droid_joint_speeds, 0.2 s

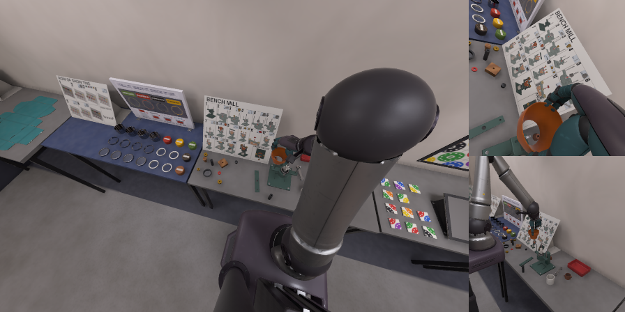R joints -30 21 -40 128 -96 -42 58, 431 65 1105, 2 2 -100, 69 72 2, 73, tips 15 3 124, 24 91 125, 6 91 125, -10 42 56, -22 41 51. Torso joints 846. Base. Camera 7 172 1716, 50 14 -85, 26 -97 0

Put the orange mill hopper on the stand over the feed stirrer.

[0.47, 0.35, -0.05, -0.27, -0.02, -0.42, -0.27, 0.39, 0.000, 0.000, 0.000, 0.000, 0.000, 0.000, 0.000, 0.000, 0.000, 0.000, 0.000, 0.000, 0.000, 0.000, 0.000, 0.000, 0.000, 0.000, 0.00]
